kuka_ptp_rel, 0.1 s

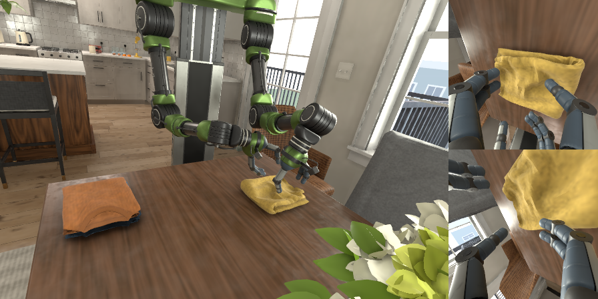R joints -28 10 93 73 -59 114, 489 190 99, 3 67 -74, -13 -73 -67, 52, tips 0 -35 145, 12 34 146, -12 35 147. L joints 0 28 83 26 -111 115, 596 217 89, -20 26 -94, 20 -93 -30, 74, tips 0 45 146, 12 -46 147, -12 -46 147. Torso joints 553. Base. Camera 1158 -210 465, -87 28 -39, 26 96 12

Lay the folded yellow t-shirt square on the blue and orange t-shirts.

R: PTP_REL {A1 1.31, A2 -0.08, A3 0.17, A4 0.56, A5 -1.88, A6 -0.68}
R: GRIP(47.4)
R: SET_thumb({thumb_x 0.0, thumb_y 1.1, thumb_z -0.3})
R: SET_middle({middle_x 0.0, middle_y -0.9, middle_z 0.1})
L: PTP_REL {A1 -1.27, A2 0.87, A3 -1.41, A4 -1.51, A5 0.04, A6 0.45}
L: GRIP(67.9)
L: SET_thumb({thumb_x 0.0, thumb_y -3.9, thumb_z 0.0})
L: SET_index({index_x 0.0, index_y 2.4, index_z 0.0})
L: SET_middle({middle_x 0.0, middle_y 1.7, middle_z 0.0})
